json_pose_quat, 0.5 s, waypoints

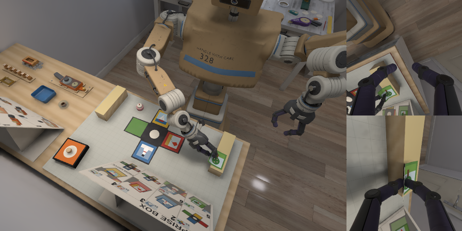R 510 86 87, 9 70 -71, 9 70 70, 0, tips 0 -8 146, 0 7 147. L 371 300 217, 1 0 -100, 51 86 0, 28, tips 0 23 146, 0 -22 147. Base. Camera 835 12 831, -52 -16 -84, -33 94 2
{"right": {"position": [0.510, 0.086, 0.087], "rotation": [0.023, 0.058, 0.923, 0.381], "gripper": 0.000, "thumb": [0.000, -0.008, 0.146], "index": [0.000, 0.007, 0.147]}, "left": {"position": [0.371, 0.300, 0.217], "rotation": [0.003, 0.263, 0.965, -0.001], "gripper": 0.028, "thumb": [0.000, 0.023, 0.146], "index": [0.000, -0.022, 0.147]}, "base": [0.000, 0.000, 0.000]}

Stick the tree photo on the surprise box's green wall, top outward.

{"right": {"position": [0.510, 0.081, 0.142], "rotation": [0.021, 0.055, 0.923, 0.381], "gripper": 0.001, "thumb": [0.000, -0.001, 0.143], "index": [0.000, -0.003, 0.142]}, "left": {"position": [0.371, 0.299, 0.218], "rotation": [0.004, 0.269, 0.963, -0.002], "gripper": 0.030, "index": [0.000, -0.023, 0.147]}, "base": [0.000, 0.000, 0.001]}
